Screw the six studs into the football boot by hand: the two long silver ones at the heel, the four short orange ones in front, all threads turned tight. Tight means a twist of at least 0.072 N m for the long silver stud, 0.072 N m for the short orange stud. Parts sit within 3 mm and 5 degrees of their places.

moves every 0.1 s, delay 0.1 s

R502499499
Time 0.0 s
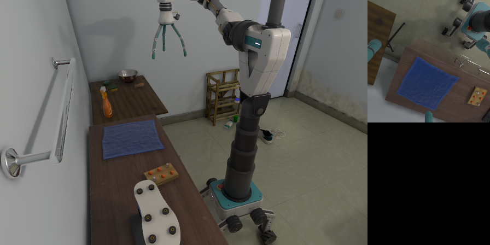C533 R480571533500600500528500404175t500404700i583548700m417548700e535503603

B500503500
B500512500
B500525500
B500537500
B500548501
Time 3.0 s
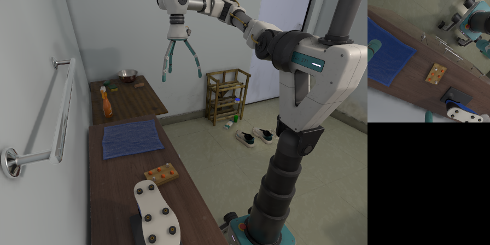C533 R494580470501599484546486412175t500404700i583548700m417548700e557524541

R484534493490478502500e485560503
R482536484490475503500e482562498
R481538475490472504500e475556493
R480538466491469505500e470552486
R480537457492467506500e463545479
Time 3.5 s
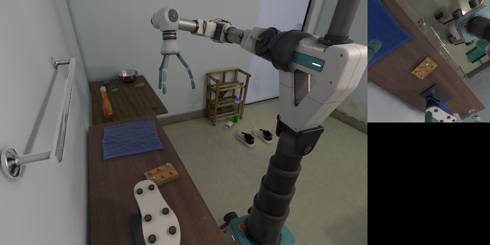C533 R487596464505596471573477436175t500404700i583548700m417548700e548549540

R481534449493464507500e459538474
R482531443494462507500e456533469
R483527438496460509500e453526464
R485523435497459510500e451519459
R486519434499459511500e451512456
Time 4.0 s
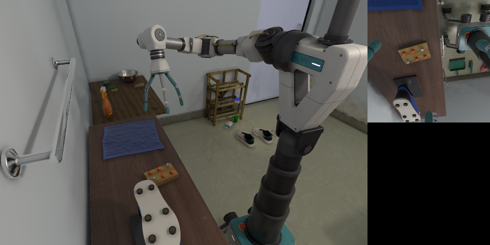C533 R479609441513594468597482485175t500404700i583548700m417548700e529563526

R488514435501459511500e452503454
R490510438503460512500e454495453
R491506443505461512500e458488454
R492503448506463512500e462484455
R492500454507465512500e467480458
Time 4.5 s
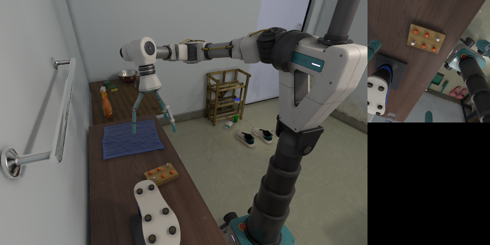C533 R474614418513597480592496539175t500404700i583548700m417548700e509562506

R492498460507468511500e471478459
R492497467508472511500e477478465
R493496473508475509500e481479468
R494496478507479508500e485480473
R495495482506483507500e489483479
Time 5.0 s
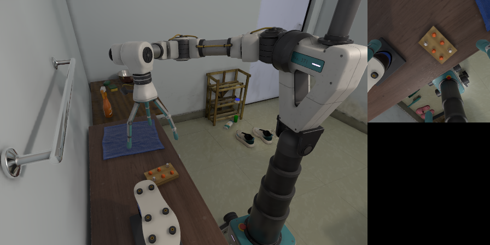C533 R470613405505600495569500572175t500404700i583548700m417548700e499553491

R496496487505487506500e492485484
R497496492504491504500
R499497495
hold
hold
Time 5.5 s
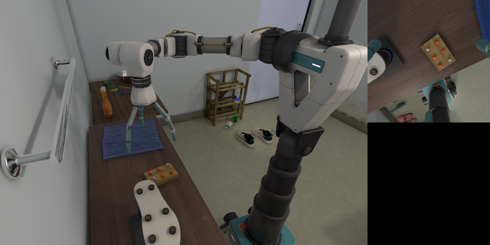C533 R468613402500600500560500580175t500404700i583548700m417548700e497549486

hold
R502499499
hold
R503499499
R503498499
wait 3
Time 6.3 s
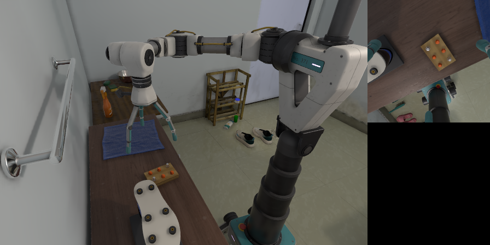C533 R468612402500600500560500580175t500404700i583548700m417548700e497549486

R502499499500499500500
R502503499500493500500t500506500i495497500m505497500
R502508499500485500500t500512500i490494500m510494500
R502514499500476500500t500512500i490494500m510494500
R501517499500468500500t500511500i491495500m509495500
R502522498500461501500t500511500i490495500m510495500
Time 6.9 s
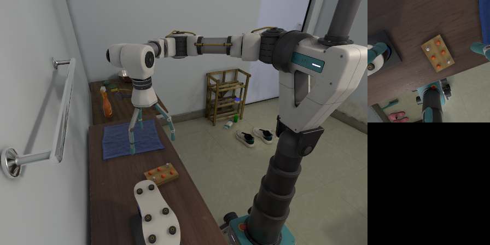C533 R469615402501600500545500589154t500417700i572542700m428542700e497551486

R502526498500456501500t500511500i490495500m510495500
R502532498500453501500t500511500i491495500m509495500
R502536499500452500500t500511500i491494500m509494500
R502540499500452500500t500511500i491494500m509494500
R502542499500451500500t500511500i490494500m510494500
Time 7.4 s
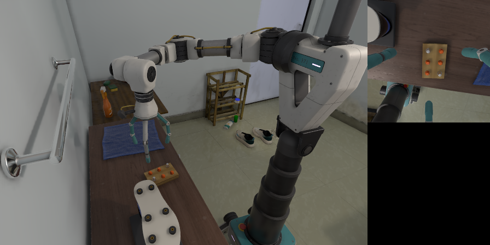C533 R469628402500600500484500599119t500435700i557533700m443533700e497556486

R502542499500451500500t500511500i490495500m510494500
R502539499499451500500t500511500i490494500m510494500
R502536499499451500500t500512500i490494500m510494500
R501534499499452500500t500512500i490494500m510494500
R501530499500455501500t500512500i490494500m510494500
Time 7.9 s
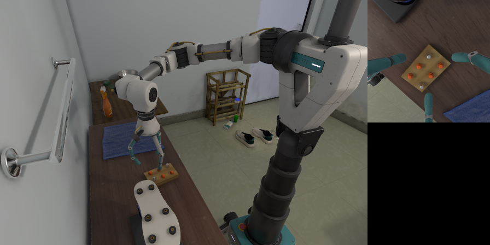C533 R469644402501600500425500567082t500454700i542524700m458524700e498562485

R501526499500459501500t500512500i489494500m511494500e501506498
R502522499500465501500t500512500i489494500m511494500
R502518499500470500500t500513500i489494500m511494500
R502514499500476500500t500512500i489494500m511494500
R501510499500481500500t500506500i495497500m505497500
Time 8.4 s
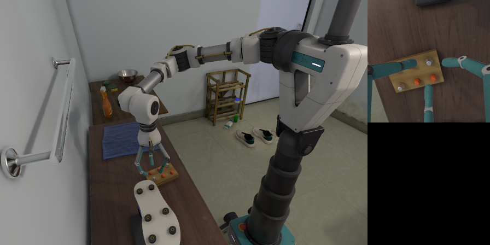C533 R469654402500600500402500520043t500474700i525515700m475514700e498565484

Rt500503500i495497500m505497500
R501502500500494500500t500504499i496497499m504497499
R501500500t500509497i489494496m511494496
Rt500499500i499499500m501500500
Rt500497501m498501501
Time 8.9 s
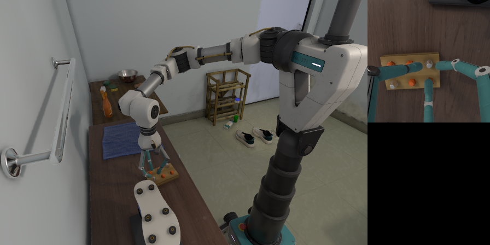C533 R469657402500600500400500507018t500485698i514508697m486508697e498565483

hold
Rt500499500
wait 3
R500506500
R500513500500499500500
R501519500
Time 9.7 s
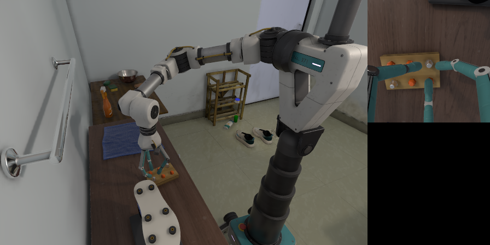C533 R469658402500600500400500507028t500480699i518510700m483510699e498566483

R501520499500498500500
R502519499
R501516499t500502500i497499500m502499500
R501512499t500508500i495498500m504498500
R501508499t500504500m504498500
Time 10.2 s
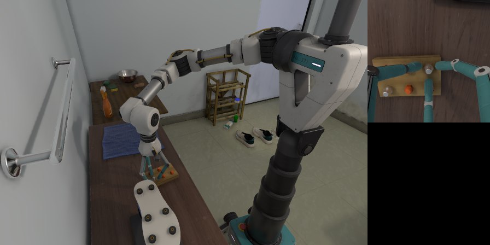C533 R469666402501600500400501505025t500481699i516509700m483509699e499569482

R501504499t500504500i496497500m504498500
Rt500504500i496497500m504498500
Rt500504500m504498500
Rt500502499i496498499m504498499
Rt500507497i490494496m510494496
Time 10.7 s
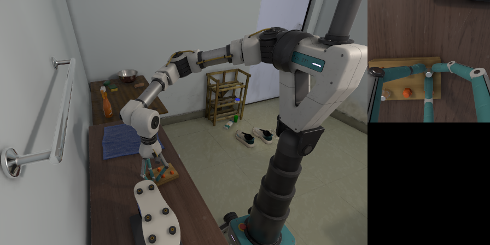C533 R469667401500600500400500505014t500487700i511507700m488507700e499570482

Rt500512495i484491493m516491493
Rt500512495i484491493m516491493
hold
hold
R501499500t500511497
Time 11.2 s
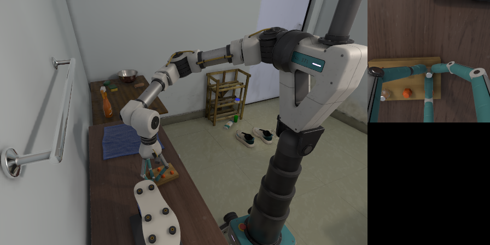C533 R469667401500600500400500505011t500489698i510506699m489506698e499570482

R501497500
R501492500
R501486500
R501475500
R502465499
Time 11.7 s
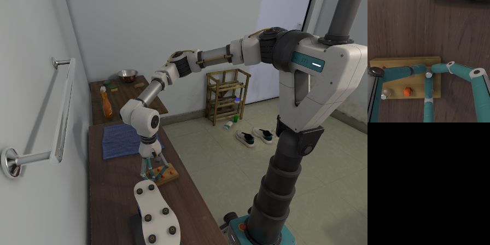C533 R469665402500600500400500505011t500489698i510506699m489506698e499568482

R502453495500496500500
R502444490500490500500
R504437481500482500500
R504432471500475500500
R506433460500468500500
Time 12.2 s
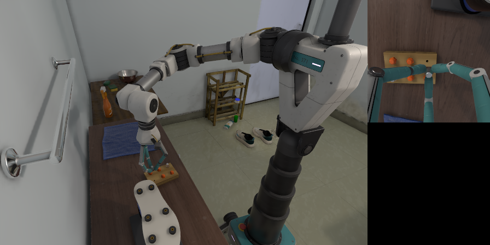C533 R469645398500600499400500493011t500489698i510506699m489506698e496559481

R507438450501464500500
R508447443501463500500
R508458440500465500500
R507472443500469500500
R507484449500474500500
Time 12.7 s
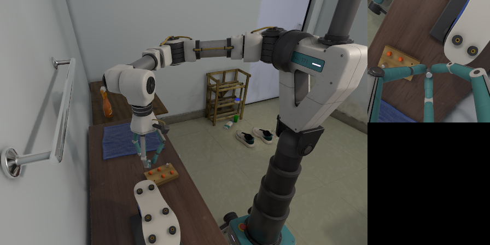C533 R471623378501600500415500447011t500489698i510506699m489506698e491550462

R505495461500479501500
R504503474500483501500
R503506486499489501500
hold
hold
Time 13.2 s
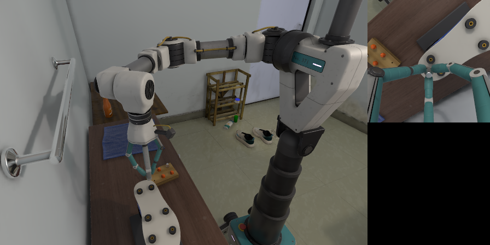C533 R472622365500600500432500427011t500489698i510506699m489506698e491550452

hold
hold
R504505498500498500500
R505511497500496500500t500511496i485490494m515490494
R506516497500494500500
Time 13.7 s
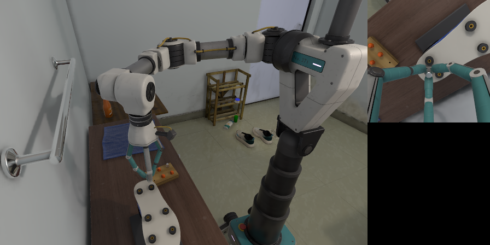C533 R473624364500600500434500425011t500489698i510506699m489506698e491551452

R504517497500494500500
R503515499500495500500
R502513499
R501510499
R501508499
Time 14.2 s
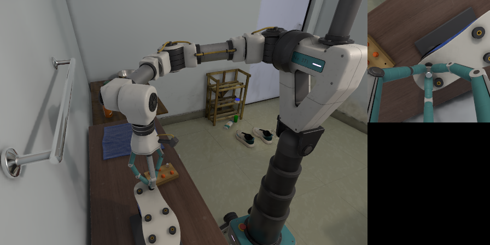C533 R474630364500600500438500421011t500488698i510506699m489506699e491554451

R501505499
R501503500501502500500
R501501500501512500500
R501501500501525500500
R501501500500543500500
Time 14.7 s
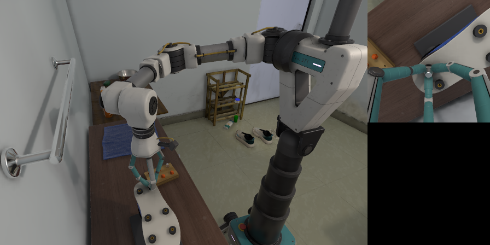C533 R474632364500600500430500428011t500488698i510505699m490506698e491555451

R501501500500558500500
R501501500500569500500
R501501500500573500500
R501501500500575500500
R501501500500575500500
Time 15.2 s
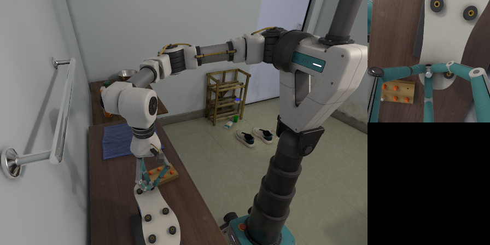C533 R473632364500600500400500509011t500488698i510505699m490506698e491556451

R501501500501576500500
R501501500501576500500
R501501499501576500500
R501501500500576500500e500503501
R501501500500576500500
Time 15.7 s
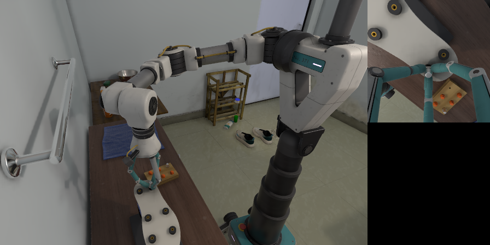C533 R473632364500600500458500591011t500488698i510505699m489506698e491558451

R501501500500576500500
R501501499500575500500
R501501499500575500500
R501501499500575500500
R501501499500576500500
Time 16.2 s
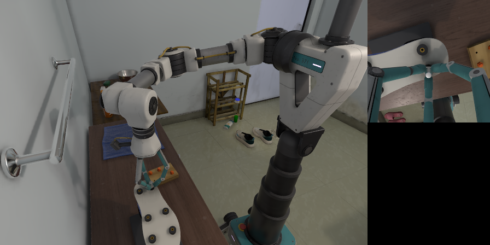C533 R473632364500600500557500582011t500488698i510505699m489506699e492559451

R501501499500576500500
R501500499501576500500
R501500499500576500500
R501501499500576500500
R501501500500575500500
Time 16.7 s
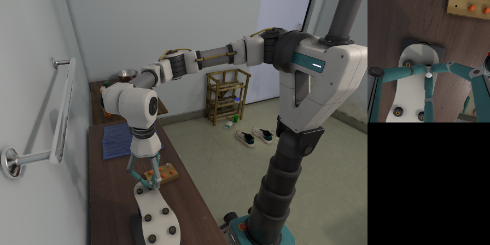C533 R474632364500600500600500492011t500488698i510505699m490506698e492562451

R500500500500575500500
R500500499500576499500i484492493m514490494
R500500499500574500500
R501500499500564500500
R501500499500551500500
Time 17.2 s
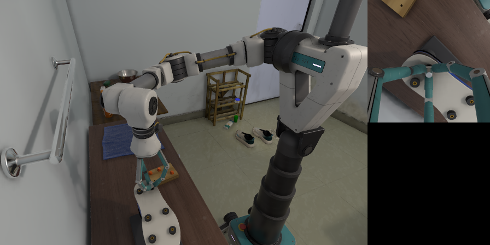C533 R474632364500600500546500411011t500489698i510506699m490506698e493565451

R501500499500533500500
hold
hold
hold
hold
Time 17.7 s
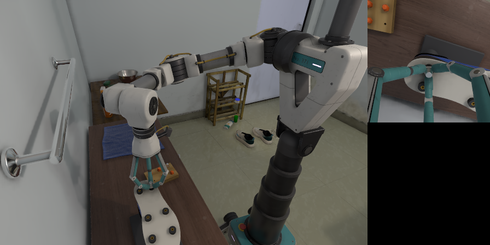C533 R474632364500600500519500402011t500488698i510506699m490506698e493566451

hold
R500500500500499500500t500505498i492496497m507495497
R500499500500498500500t500501500i500500501m500500501
R501499500501496500500t500499500i501500500m499500500
R501499499501493500500t500498500i501501500m498501500
R501500499500485500500t500498500i501501499
R501500499500475500500t500497500i502501500m498501500
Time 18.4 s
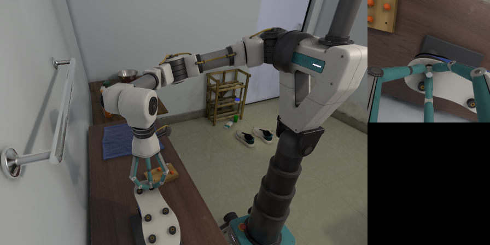C533 R473632364500600500524500403015t500486698i512507699m488507699e493565450

R501499500500459500500t500495500i505503500m496502500
R502498500500445500500m496502500
R502498499500435500500t500497501m496502501
R502498499500431500500t500498501
R501499499500429500500
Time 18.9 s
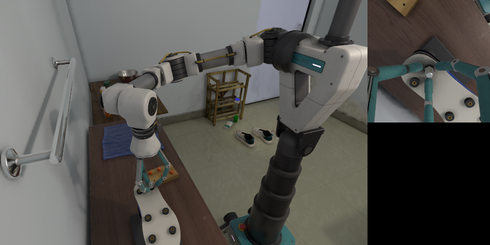C533 R473632364500600500578500438027t500481699i517510699m483510699e492563451

R501499499499429500500
R501499499499428500500
R501499500499428501500
R501499500500428501500
R502499500500429501500
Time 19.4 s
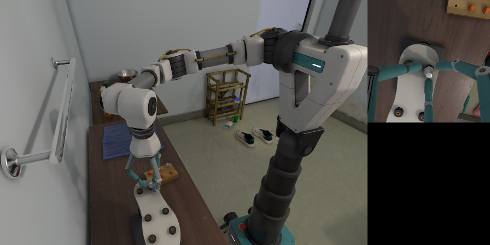C533 R473632364500600500595500532028t500480699i517510699m482510700e492560451

R502499499500429500500
R502499499500428500500
R501499499500428500500
R501499499500428500500
R501499499500429500500
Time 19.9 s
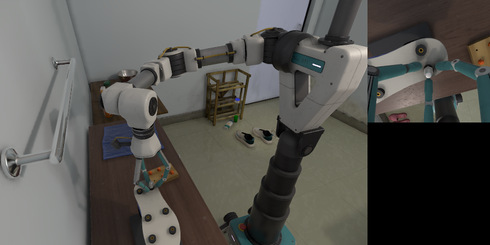C533 R473632364500600500525500597028t500480699i517510699m482510700e491558451

R501499499500429500500
R502499500500428500500
R502499500499428500500
R501498500499428500500
R501498500500429500500
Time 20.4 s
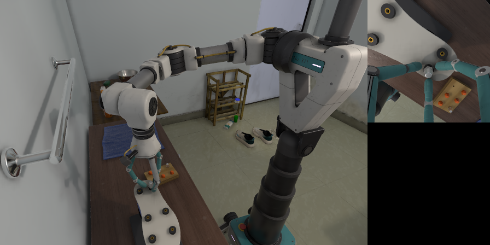C533 R474632364500600500432500573028t500480699i517510699m482510700e491556451

R501499499500429500500
R502499499500428500500
R502499499500428500500
R501499499500430500500t500503500i499499501m503498500
R501499499500440500500t500505500i494496501m505497500
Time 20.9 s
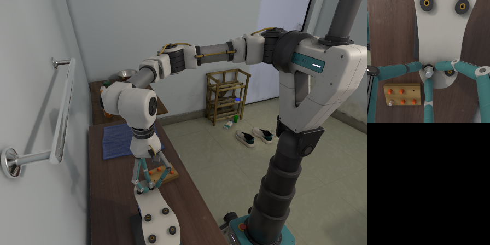C533 R474632364500600500401500483028t500480699i517510699m482510700e491555451

R501499499500452500500t500505500i496498500m505497500
R501499500500470500500t500505500i495497500m505497500
R501499500500487500500t500501500i499499500m501500500
R501499500500506500500t500505498i492495497m508496497
R501499499500522500500t500512495i483490493m516491493
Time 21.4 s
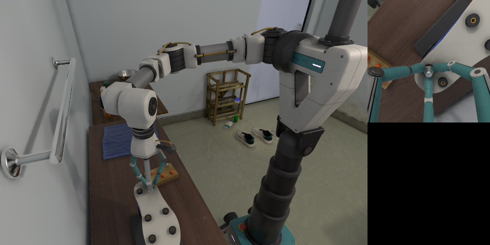C533 R473632364500600500423500437015t500486699i512507700m488507700e491554451

R502499499500541500500t500517494i477487490m522487490
R502498499500556500500t500516494
R502498500500566500500t500516494
R501498499500570500500i478488490
R501498499500571500500
